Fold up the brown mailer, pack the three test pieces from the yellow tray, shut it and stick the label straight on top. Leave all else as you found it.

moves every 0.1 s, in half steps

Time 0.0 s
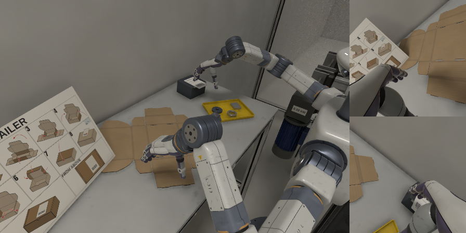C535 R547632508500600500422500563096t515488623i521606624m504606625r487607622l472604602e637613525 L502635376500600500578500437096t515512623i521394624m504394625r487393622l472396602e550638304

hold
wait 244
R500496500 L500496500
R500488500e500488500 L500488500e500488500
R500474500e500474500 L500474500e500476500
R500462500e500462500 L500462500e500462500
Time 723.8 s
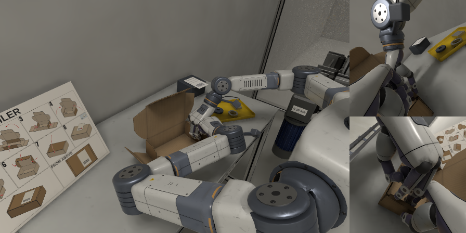C535 R537659442504600503421505439004t515539623i524557624m508558624r490542558l478541552e632599459 L543650432489591541524542413000t521456580i517451625m506457574r491460566l478462560e483624346

R500520500t505531484i497486494 L479466478
Rt503528487i497487495m496487494 L460448457496500501500i500502499
R502520499t502526488i497488495 L435452431i500498501
Rt503524489i498489496m497488495 L419462419i499497501e435464404
Rt504524490i498490496 L412470416497504500500i499497501e430456377
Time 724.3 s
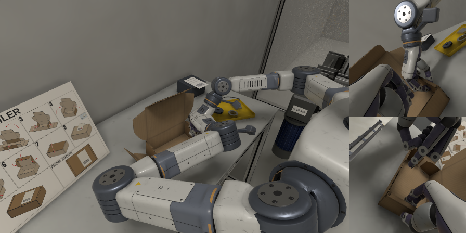C535 R537660442504600503421505439004t515539623i523557624m505558624r490543556l478542551e632599459 L532640419489592538524539411000t521456580i518454624m506457574r490460566l478462560e473617335

Rt504523490 L412474424497512500500e435444361
L417484443494532499500e449438346
L421492462493552500500e463422348
Rt504525489i498489496m500488494 L429496479492558499500e476420372
L436496485493554498500e487418407
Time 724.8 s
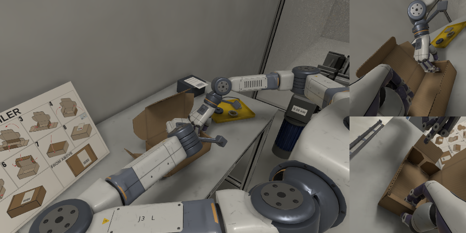C535 R537660441504600503421505438004t515538623i523557624m506558624r490543556l478542551e632599459 L513636405499594535496535406000t521456580i517452624m506457574r490460566l478462560e461600300

L443496488493548498500e494422439
L448496491496542498500e497432460
L451496495496536498500e500454480
L454498495497534500500e501486484
L452500493496538501500e501516492
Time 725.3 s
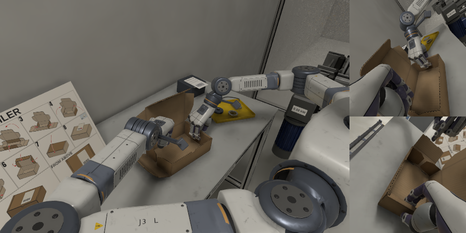C535 R537660442504600503421505438004t515538623i523557624m506558624r490543556l478542551e632599459 L501635402511595530464531412000t521456580i517452624m506457574r490460566l478462560e460587290

L449500489494544499500e503546500
L446498488493550498500e501546512
L461498492496536498500
L484500499499518498500
hold
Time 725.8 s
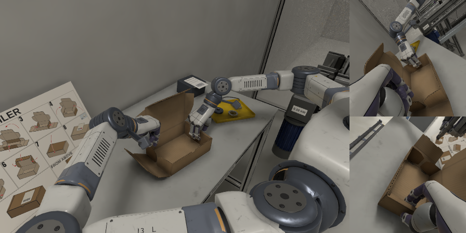C535 R537660442504600503421505438004t515538623i523556624m506558624r490543556l478542551e632599459 L492634399519596522439529426000t521456580i517452624m506457574r490460566l478462560e460595292

Rt503524490
L497502502
Lt500500502i500497501
Lt499501516i499484504m500499510
Lt497517536i500464504m499489531
Lt495545541i502457501m499460547l501500500
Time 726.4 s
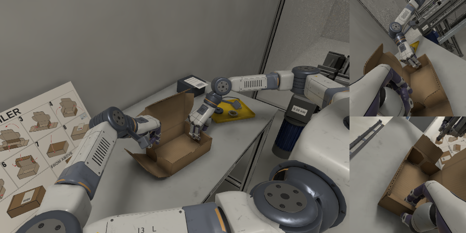C535 R537660441504600503421505438004t515538623i523556624m506557624r490543556l478542551e632599459 L492634399519596522439529426000t520458598i516435628m506456587r490460566l478462560e460595292

Lt496550527i505464498m500447539
Lt497540507i506474496m501455518
Lt499519497i505485496m501472502
Lm501487499
hold
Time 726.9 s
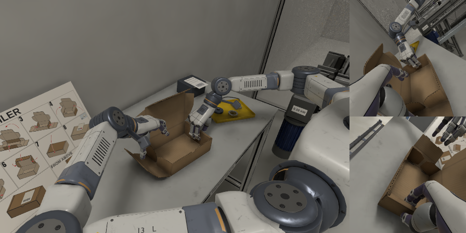C535 R537660441504600503421505438004t515538623i523556624m506557624r490543556l478542551e632599459 L492634399519596522439529426096t515512623i523397625m506396625r490460566l478462560e460595292

hold
L496502501t500499500i501500500m500501500
L483504490503502498500t500488501i500511500m500512500
L468506481506504495500t500484501
L461508475507506492500t500485501i500509499m500512500
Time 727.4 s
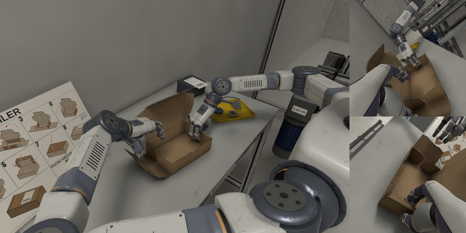C535 R537660441504600503421505438004t515538623i523556624m506557624r490543556l478542551e632599459 L488635396522595524438532428078t515499624i523408626m506405625r490460566l478462560e461596289

L461506475507506492500t500487500i500509499m500512500
L461506475505506494500t500486500i500512500m500512500
L461506475506506495500t500489500i500513500m500512500
L461508475506506495500t500496500i500505500m500505500
L459508476507504492500t500498500i500504500m500505500
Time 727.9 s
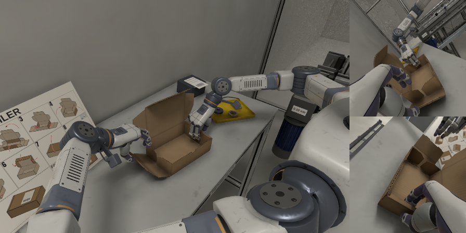C535 R537660441504600503421505438004t515538623i523556624m506557624r490543556l478542551e632599459 L479636389528592528437540433049t515485624i524421625m506420625r490460566l478462560e462598283

L458506474507504492500t500498500m500502500l501499499
L460506473505506494500t501485498i499508499m500508498r500499498l501499498
L461506475506506495500t500495500i500503500m500503500r501500500l501500499e503502490
L461508475505506494500t500502500i500499500m500500501l500500501e503500490
L459508476505506494500m500497501r500500501l500500501e502500493
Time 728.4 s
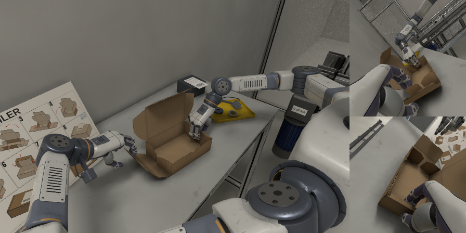C535 R537660441504600503421505439004t515538623i523556624m506557624r490543556l478542551e632599459 L470636382534588532436547439040t515480624i523425625m506425625r490460566l479461559e463600280

L462512476505506494500
L476526488505504494500
L490544497504502495500
L501554504502500496500
L502556506503500498500
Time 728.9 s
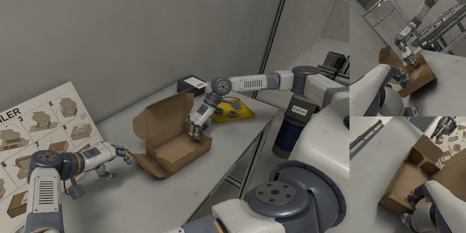C535 R537660441504600503421505439004t515538623i523556624m506557624r490543556l478542551e632599459 L467645380539585535437552442044t515482624i523424625m506423625r490460566l479461560e464603280

L502554506503500498500
L503552508503500498500
Rt504525489i499490496m499489495 L518540521504500495500
L538522537505500494500e508538514
L544498542505500494500e507532512
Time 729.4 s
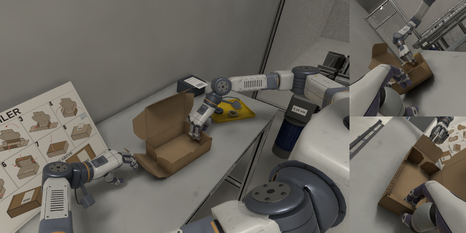C535 R537660442504600503421505439004t515538623i524556624m506557624r490543556l478542551e632599459 L472654385542582538439557445044t515482624i523424625m506423625r490460566l479461560e465610283

L542480539504500495500e504520509
L539468538e500504510
L539468538503500498500e497500512
L540470540503500498500
L543478540502500496500
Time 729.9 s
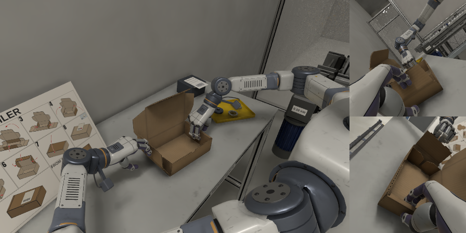C535 R537660442504600503421505439004t515538623i524556624m506557624r490543556l478542551e632599459 L483646394544580540441560446044t515482624i523424625m506424625r490460566l479461560e465613286

L544482542502500496500
L545488543502500496500
L545500543505500496500
L544512542505500496500e503516528
L542526539
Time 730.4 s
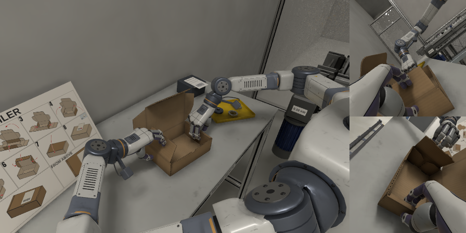C535 R537660442504600503421505439004t515538623i524556624m506557624r490543556l478542551e632599459 L494645404546578543442563448044t515482624i523424625m506423625r490460566l479461560e465616293

L537536535
L525540529495498504500
L514534525488500511500
L509522518482500519500
L506514515478500524500m500499501
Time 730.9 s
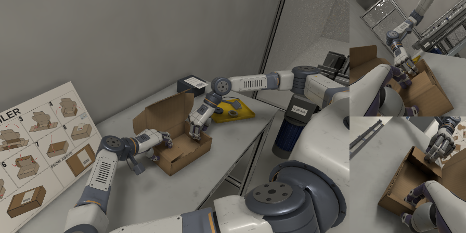C535 R537660442504600503421505439004t515538623i524556624m506557624r490543556l478542551e632599459 L499652409539585536437553443044t515483624i523424625m506424625r490460566l479461560e465617300

L506510511476500525500
L506510511475500526500e484450532
L506510508475500526500t499499500e485448534
L504512509476500525500e489454536
L504514509476500525500e493458540
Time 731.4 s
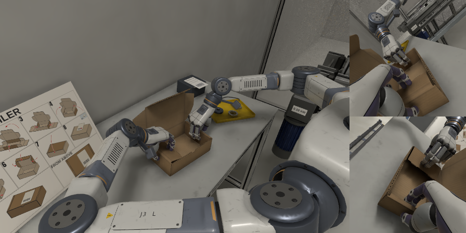C535 R537660442504600503421505439004t515538623i524556624m506557624r490543556l478542551e632599459 L500655410519597518429526435045t515483624i523424625m506423625r490460566l479461560e462606308

L504514509476500525500
L502518506478500524500
L499522506482500519500
L498518504
L497510502495500504500m500501500
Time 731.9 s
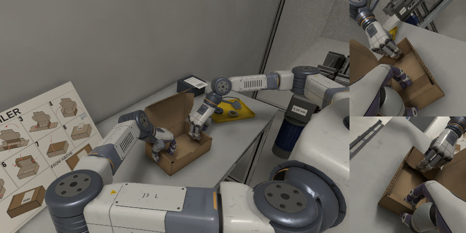C535 R537660442504600503421505439004t515538623i524556624m506557624r490543556l478542551e632599459 L500658410504600504426506433045t514483624i523424625m506423625r490460566l479461560e462599316

R501520502500500497500 Lt501498500
Lt501499500
Lm500502500
Li500504500m500501500
L496502501
L494502499i500499500
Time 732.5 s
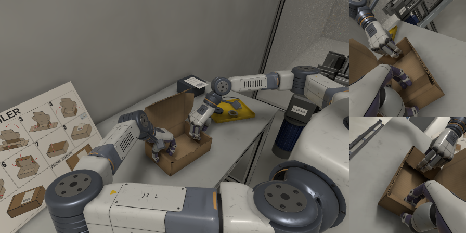C535 R537660442504600503421505439004t515538623i524556624m506557624r490543556l478542551e632599459 L500658410504600503426505433043t515483624i523426625m506423625r490460566l479461560e462599316

L493504498502500499500t500492499i500501500m500504499r500500499l500500499
L494504499r500500498l500500498
L494504499i500503500
L494502499500500497500t501494499i500505499m500505499r500500498
L492502499t501493499i500505499m500506499l501500499
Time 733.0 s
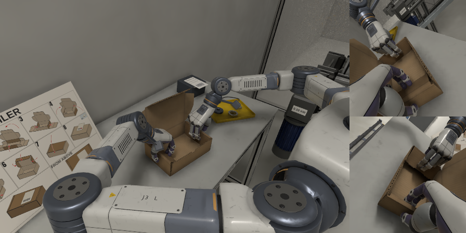C535 R537660442504600503421505439004t515538623i524556624m506557624r490543556l478542551e632599459 L499658409505600505426507433038t515479624i524426625m506425625r490460564l478461558e462599315

L492504499i500505499
L493504498502500499500t500494499m500505499r500499499
L493502498i499504500m500505499l500500499
L493502498i499505500
L493502500m500505499
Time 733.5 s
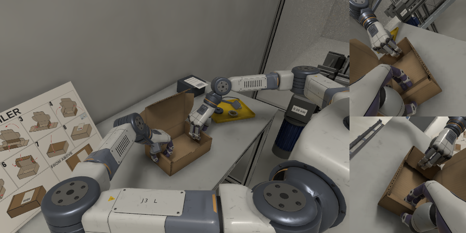C535 R537660442504600503421505439004t515538623i524556624m506557624r490543556l478542551e632599459 L498658409506600506426508433030t515474623i523429625m507428625r490459563l479461557e461600313

Lt500497500i500505499
Lt500497500i500505499m499505499
L496502501t500497500i500505499
L496506501495500504500t500496499i499505499
L496510501485500514500i499505499m500504499
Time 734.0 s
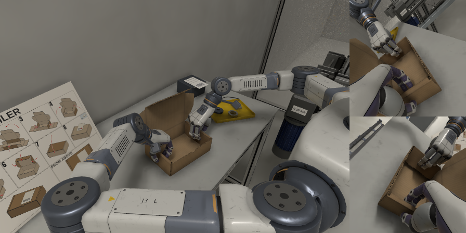C535 R537660442504600503421505439004t515538623i524556624m506557624r490543556l478542551e632599459 L498659408505600505426507433025t515471623i523431625m506431624r490459562l479461556e461600313

L496512501483500518500
Lt500496500i500503500
Lt500495500i500503500m500503500r500500499
Lt501494499i500503500m500503500
L497504502t501493498i500505499m500505499l500499499
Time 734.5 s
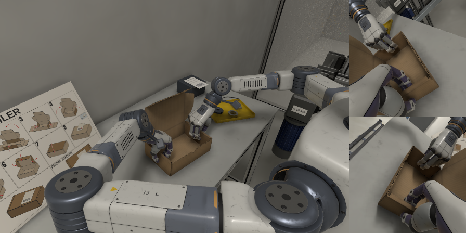C535 R537660442504600503421505439004t515538623i524556624m506557624r490543556l478542551e632599459 L497660408497600498426497433017t515467623i523434625m506434624r490459562l479461556e462597317

Lt501492498i500506499m500506499
Lt501491498i499507499m500506499
Lt501490497m500506498r500500499
L500504503t501488496i499507498m500506498
L500510503498500501500t501487496i499507498m500507498l501500499
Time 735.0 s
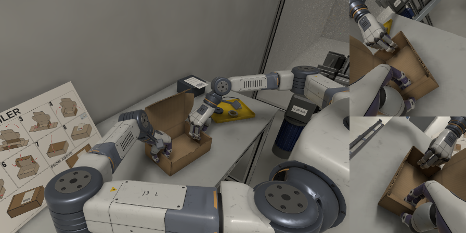C535 R537660442504600503421505439004t515538623i524556624m506557624r490543556l478542551e632599459 L497660408497600498426496433011t516465623i523438625m506438624r490459561l478460555e462597317

L501514504497500502500t501486496i499507498
Lt501484495i499507498m499507498r500500499
Lt502482494i499507498m499507497
Lt502481493i499507498
Lt502480492i499507497m500507497l500500499
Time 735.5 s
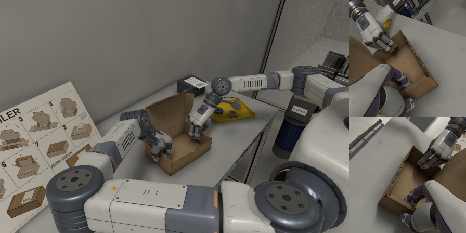C535 R537660441504600503421505439004t515538623i524556624m506557624r490543556l478542551e632599459 L497660408496600497426495433008t515464623i523441624m506441623r490459560l479460555e462597318

Lt502480492i499507497m500507497r500499499
L498512504t502479491i499507497
Lt503478491
Lt503478490i499506498m499506497
Lt503477490i499507498m499507497r500501499l500499499
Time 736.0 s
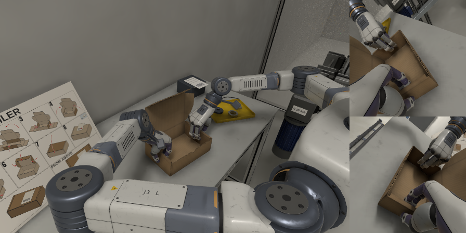C535 R537660441504600503421505439004t515538623i524556624m506557624r490543556l478542551e632599459 L497660408496600496426494433004t516463622i522443623m506443623r490457559l479460554e462597318

Rt503520492i498492497m499491496 Lt503476490
Rt501508498i499497499m500496499 Lt503475489i500507498m500507497
Rt500499500i500501500m500501500 Lt503475488i499508497m500508496r500500499
Rt500497500i501503500m500503500 Lt503474488
Rt500496499i501505500m500505500 Lt503473487m500509496
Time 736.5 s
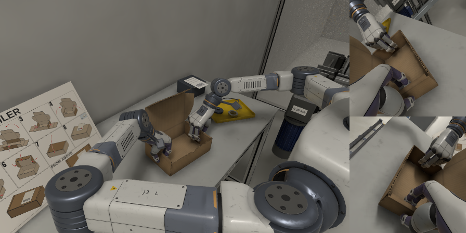C535 R537661441504600503421505438010t515534623i524558624m506559624r490543555l478542551e632599459 L497660408496600496426495433004t516462622i522443624m506443623r490457558l478459553e462597318

Rt501484500i500516501m500515501r500500504l500499501 L501512504500498500500t503472486i499509496
Rt501482500r500498505l501498505 Lt503471485i499510496m499510495l500500499
Rt500488501r500497510l501499504
Rt500497501r500498508l501498504 Lt504470484i499511495m499511494r500500499
Ri500501500m500501500r499499508l500499505 Lt504469483
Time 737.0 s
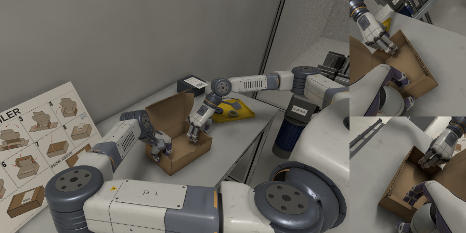C535 R537660441504600504421505439040t515519624i524573625m506574625r490540561l479539556e632599459 L497660408495600497426494433003t516462622i523443623m506443623r490457557l478459552e462597317

Ri500501500r499500508
Rr499500509 Lt504468482i497512495m499512494l500499499
R501512504r500501510l501500501
R501486504496500498500r500502510
R500454503494500499500r500503509
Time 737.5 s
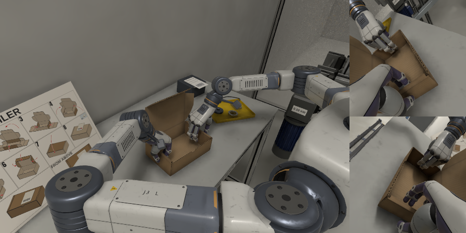C535 R537658441504600503421505439040t515520625i524574625m506574625r490540571l479539559e633598459 L497660408496600497426495433003t516461622i522443624m506443623r490457556l478458551e462597317

R496426501494500502500r500502503
R495414496494502505500r500501497e505466504
R485438474496520511500r500499496
R474466449498542517500
R468488434498556521500r500500498
